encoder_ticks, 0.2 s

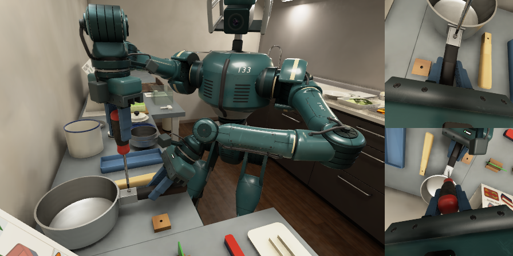R joints 105 11 -85 54 98 -105 53, 565 -79 1085, 0 0 -100, 14 99 0, 29. L joints 76 26 -86 103 -130 57 42, 517 -38 909, 49 -46 -74, -68 -73 1, 27. Torso joints 356. Base. Camera 859 244 1280, -82 -41 -40, -47 88 3
3243,2176,1082,2668,3160,853,2653,29,2908,2342,1074,3225,573,2696,2526,27,356,0,0,2048

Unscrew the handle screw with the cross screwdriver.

3249,2179,1070,2670,3172,856,2984,1,2907,2342,1074,3226,573,2697,2526,0,356,0,0,2048
